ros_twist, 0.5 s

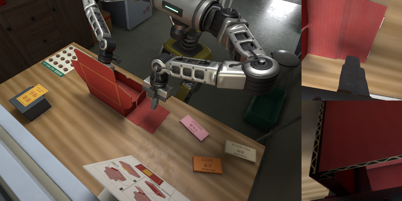R 458 -149 24, 50 10 -86, -19 98 0, 9. L 383 189 99, 20 4 -98, -20 98 0, 0. Base. Camera 687 496 699, -41 -45 -79, -74 67 1

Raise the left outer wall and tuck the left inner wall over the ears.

right_twist: {linear: {x: 0.000, y: 0.000, z: 0.000}, angular: {x: 0.00, y: 0.00, z: 0.00}}
right_gripper: {position: 0.000}
left_twist: {linear: {x: -0.018, y: 0.117, z: -0.112}, angular: {x: -0.08, y: 0.35, z: -0.02}}
left_gripper: {position: 0.000}
cmd_vel: {linear: {x: 0.000, y: 0.000}, angular: {z: 0.000}}
